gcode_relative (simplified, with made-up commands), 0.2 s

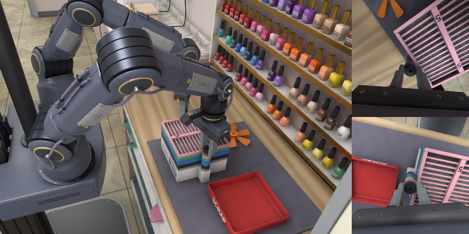R 464 -245 149, 0 0 -100, -28 96 0, 27. L 466 -41 150, -1 0 -100, -61 -79 0, 26. Base. Camera 141 -803 755, 29 74 -61, 94 -34 3

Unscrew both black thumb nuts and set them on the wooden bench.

T1 G91 G1 X-1.2 Y-1.6 Z12.9 A0.0 B0.1 C-0.9 S0.0
T2 G91 G1 X0.9 Y1.9 Z18.4 A-0.2 B-0.2 C-2.4 S0.4
